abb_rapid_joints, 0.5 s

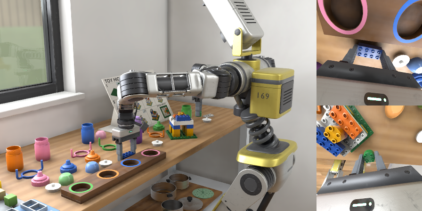R joints 76 49 -79 127 -97 96 57, 343 -160 102, 0 0 -100, 34 -94 0, 31. L joints 99 63 -122 109 -95 66 43, 396 306 14, 0 0 -100, 5 100 0, 63. Torso joints 378. Base. Camera -529 1320 545, 59 -78 -23, -80 -60 0
T_ROB_R: MoveAbsJ [76.2,48.9,-79.2,126.5,-97.3,95.6,56.7], vmax, fine, tool0;
T_ROB_R: g_MoveTo 30.6;
T_ROB_L: MoveAbsJ [98.5,63.1,-122.2,109.2,-94.8,65.7,43.0], vmax, fine, tool0;
T_ROB_L: g_MoveTo 62.9;
Set_torso [377.8];
Set_base [0.0,0.0,0.0];

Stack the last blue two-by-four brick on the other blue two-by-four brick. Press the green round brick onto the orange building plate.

T_ROB_R: MoveAbsJ [81.2,42.8,-75.4,119.7,-91.4,100.8,77.0], vmax, fine, tool0;
T_ROB_R: g_MoveTo 0.0;
T_ROB_L: g_MoveTo 52.9;
